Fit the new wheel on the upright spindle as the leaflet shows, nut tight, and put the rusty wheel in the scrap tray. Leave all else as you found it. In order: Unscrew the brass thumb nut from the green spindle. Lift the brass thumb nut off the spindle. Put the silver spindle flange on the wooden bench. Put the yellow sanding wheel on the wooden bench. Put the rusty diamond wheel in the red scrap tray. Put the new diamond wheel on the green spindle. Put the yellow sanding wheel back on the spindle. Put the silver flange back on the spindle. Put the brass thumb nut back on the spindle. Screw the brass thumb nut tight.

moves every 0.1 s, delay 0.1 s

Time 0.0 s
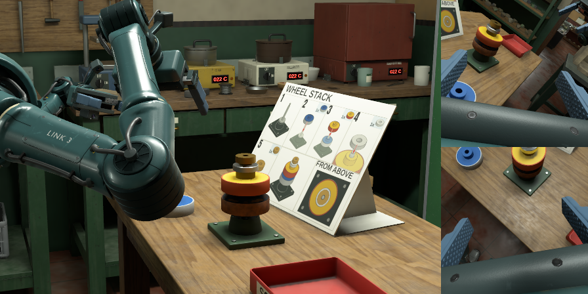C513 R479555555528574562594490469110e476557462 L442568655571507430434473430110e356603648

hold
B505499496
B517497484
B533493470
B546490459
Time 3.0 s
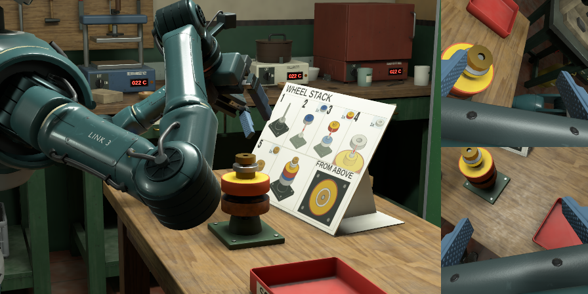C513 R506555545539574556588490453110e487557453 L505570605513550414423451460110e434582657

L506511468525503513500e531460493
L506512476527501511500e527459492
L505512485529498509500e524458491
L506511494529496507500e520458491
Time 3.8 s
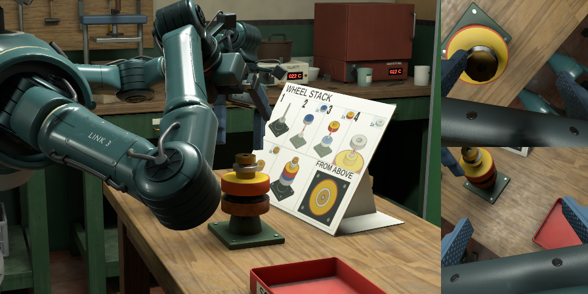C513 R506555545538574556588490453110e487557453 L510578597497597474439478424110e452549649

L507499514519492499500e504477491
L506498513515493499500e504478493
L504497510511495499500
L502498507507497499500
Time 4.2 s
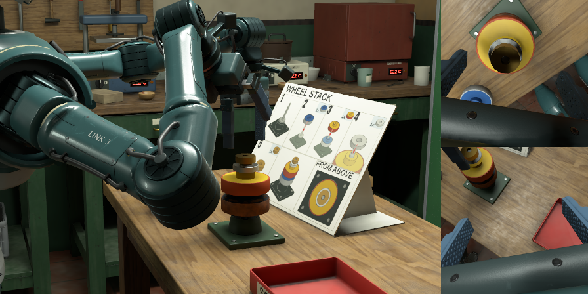C513 R506555545539574556588490453110e486557453 L513577602500600497447497415110e454540646

L501499504
hold
hold
hold
L500510501500497500460
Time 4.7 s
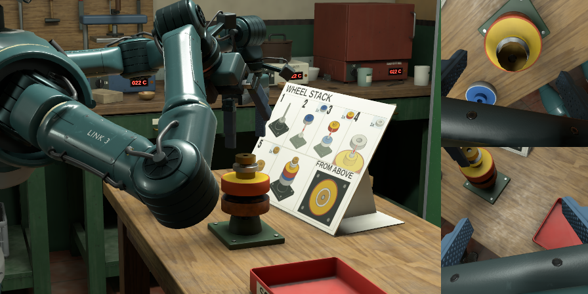C513 R506555545538574556588490453110e486557453 L513577603500600500448500414110e454539646

L499519502500495500460
L499520502500494500460
L500517501500495500460
L500516500500495500466
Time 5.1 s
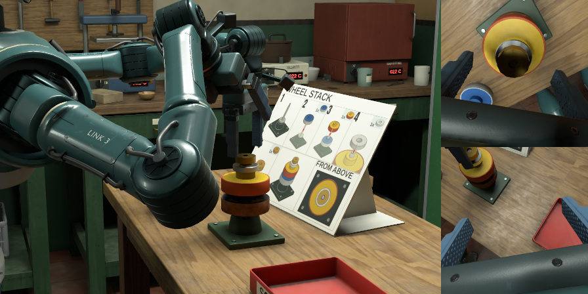C513 R506555545538574556588490453110e486557453 L513583604500600500455500411087e454543647

L500514500500496500500
L500509500
hold
hold
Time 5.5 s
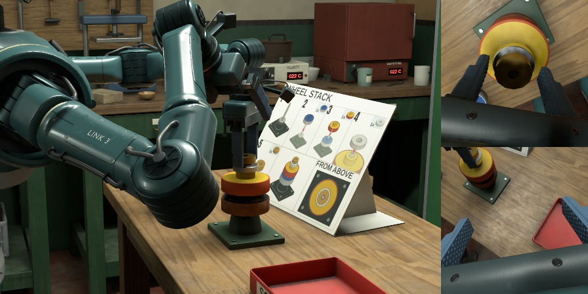C513 R506555545538574556588490453110e486557453 L513588604500600500458500409058e453545647

L500499500500500500460
L500499500500500500460
L500500500500500500460
L499500499500500500460
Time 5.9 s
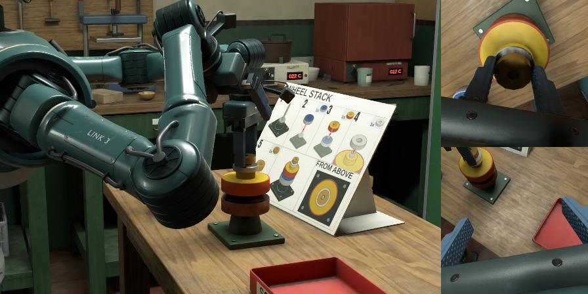C513 R506555545538574556588490453110e486557453 L513588604500600500459500409040e453545647

hold
hold
L500500499500479500500
L500500499499459500500
L500499499499449499500
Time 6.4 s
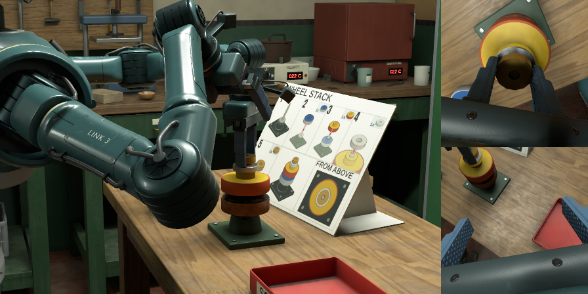C513 R506555545538574556588490453110e486557453 L513588604500600500468500405040e453545647

L500499498500449499500
L500499498500449499500
L500499499500449499500
L500499499500449499500
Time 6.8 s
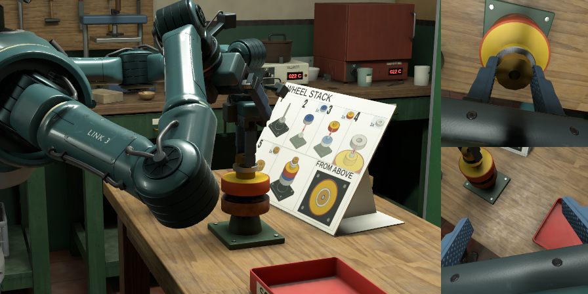C513 R506555545538574556588490453110e486557453 L513588604499600500549501413040e454546647

L500499499500450499500
L500498498500450498500
L500498498500450498500
L500498498500450498500
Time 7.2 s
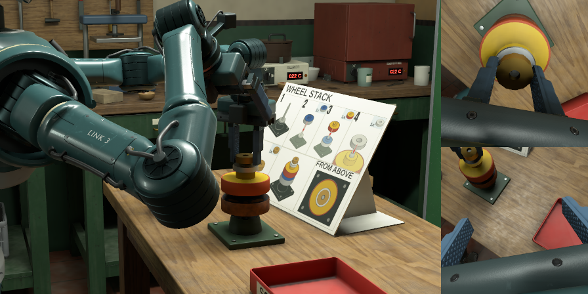C513 R506555545538574556588490453110e486557453 L513588604499600500595501468040e454547646

L500498498500449498500
L501498498500449498500
L501498498500453498500
L501498498500470498500
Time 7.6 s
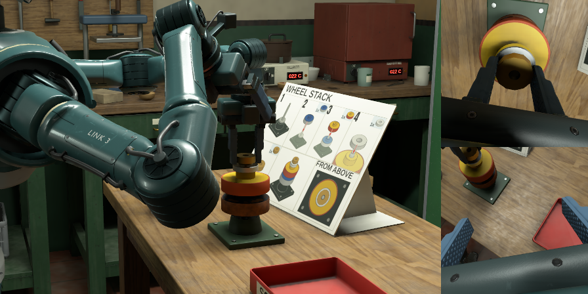C513 R506555545538574556588490453110e486557453 L513588604499600500592501540040e454548646

L501498498500489498500
hold
hold
L501498498500501498510
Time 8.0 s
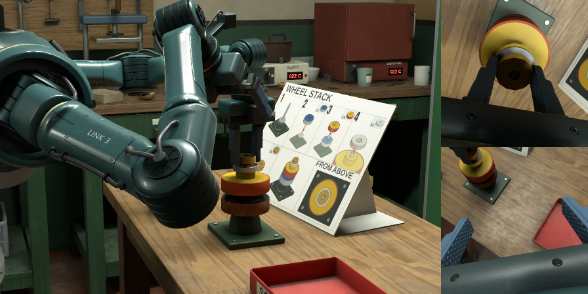C513 R506555545538574556588490453110e486557453 L513588604498600500583501556040e454548646

hold
hold
L500500501
L500500502500503500500
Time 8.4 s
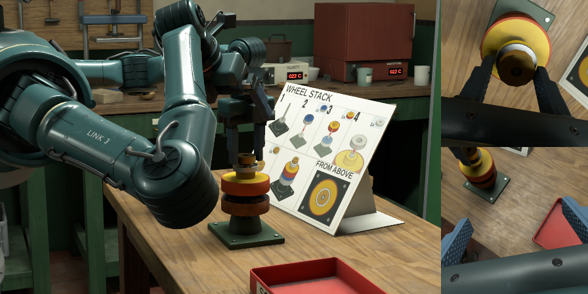C513 R506555545538574556588490453110e486557453 L513587603500600500583500555050e454548646

L500500501500523500500
L500500500500544500500
L500500500500554500500
L500500500501556501500
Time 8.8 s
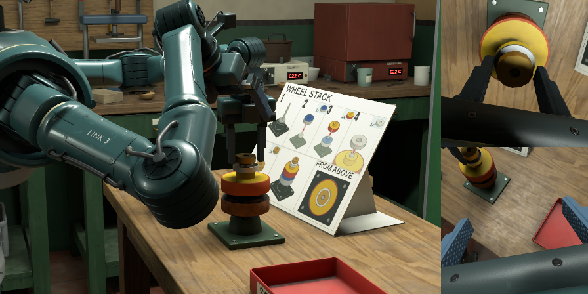C513 R506555545538574556588490453110e486557453 L513587604500600500600500506050e454547647

L500500500501556501500
L500500500500556500500
L500501500500556500500
L500501500500557501500
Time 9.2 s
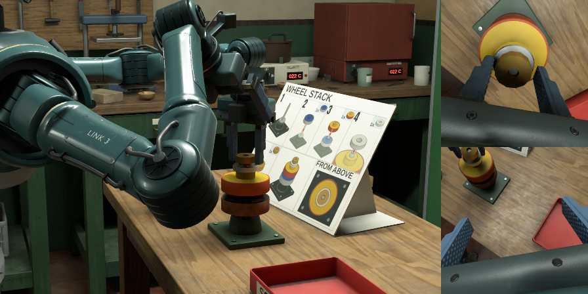C513 R506555545538574556588490453110e486557453 L513587604500600500572500431050e453546647

L500500500500556501500
L500500500500556500500
L500500500500556500500
L500500500500557500500
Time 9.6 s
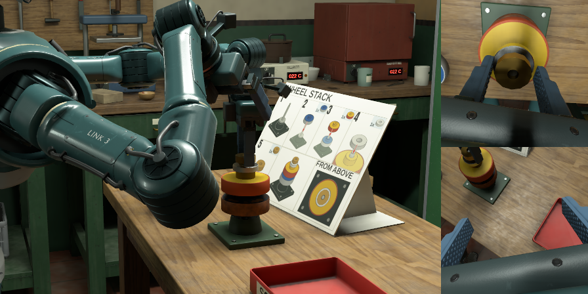C513 R506555545538574556588490453110e486557453 L513588604500600500499500400050e453545647

L500500500500556500500
L500500501501556501500
L500500501501556501500e500501500
L500500500500556501500
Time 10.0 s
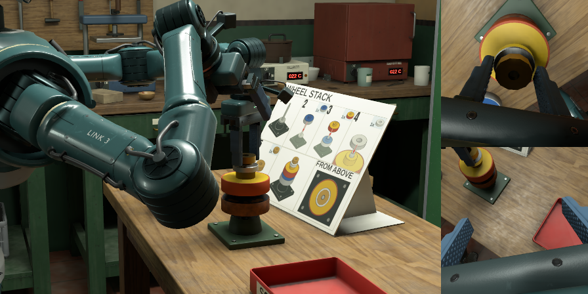C513 R506555545538574556588490453110e486557453 L513587604500600500433500426050e453544647

L500500500500556501500
L500499500500556500500
L500500500500556500500
L500501500500557501500
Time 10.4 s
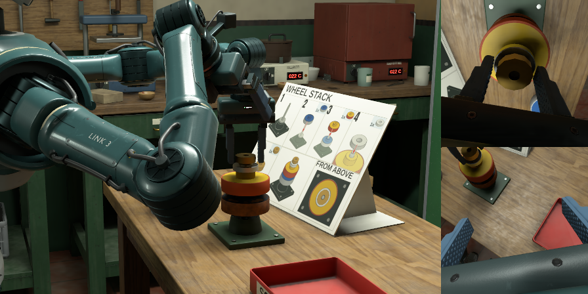C513 R506555545538574556588490453110e487558454 L513587604500600500400500508050e453544647

L500501500500557501500
L500500500500556501500
L500500500500556500500
L500500500500557500500
